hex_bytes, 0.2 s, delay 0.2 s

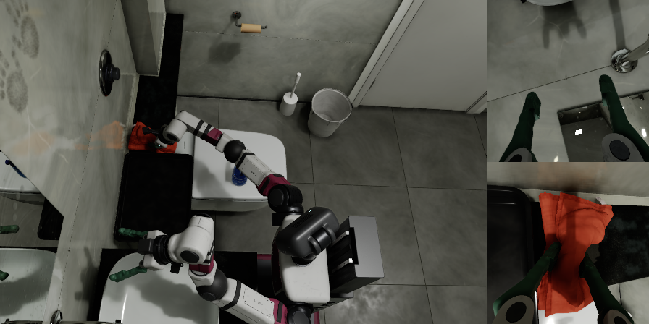R -229 1522 826, -48 84 23, 31 -8 95, 25. L -206 1027 234, -87 50 1, -4 -4 -100, 100. Camera 1811, 9 89 44, 100 -10 0

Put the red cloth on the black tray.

85772465683E7ED7C0D5A8057F7800805800803000
